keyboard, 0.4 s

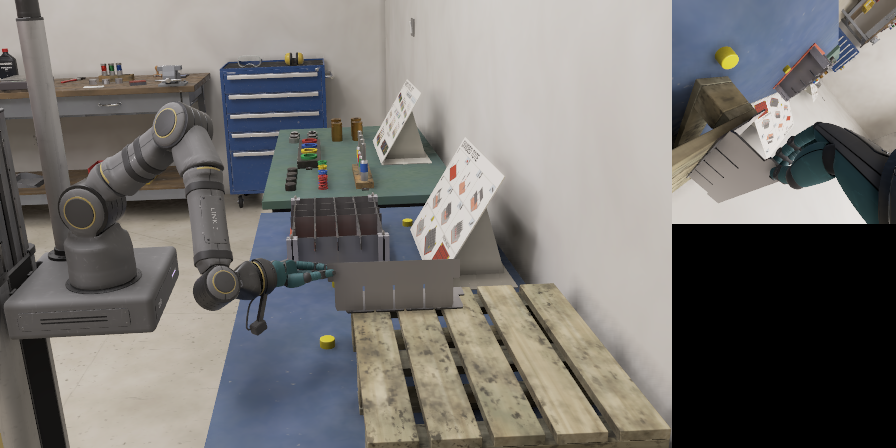R -30 489 1175, 100 0 3, -3 9 100, 0, tips 12 34 105, 20 44 105, 8 44 105. Base. Camera 1444, -1 32 95, 100 3 0

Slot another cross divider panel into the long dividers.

> r1 s3 i2 thumb 0 -17 7 index 1 7 3 middle 3 8 5
